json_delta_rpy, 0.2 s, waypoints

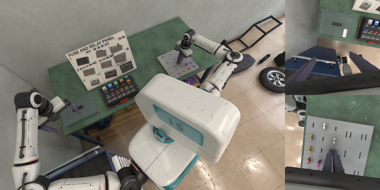R 374 -555 874, 4 9 -100, 95 -32 1, 4. L 468 283 1116, 0 0 -100, 0 -100 0, 128. Base. Camera 25 133 1822, 34 -27 -90, -71 -70 -5

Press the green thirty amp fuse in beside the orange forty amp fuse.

{"right": {"position": {"x": -0.2, "y": -0.3, "z": -0.4}, "grip": 0.00}, "left": {"position": {"x": 0.2, "y": -0.1, "z": -0.3}}, "base": {"forward": 0.0, "left": 0.1, "turn_left": 0.0}}
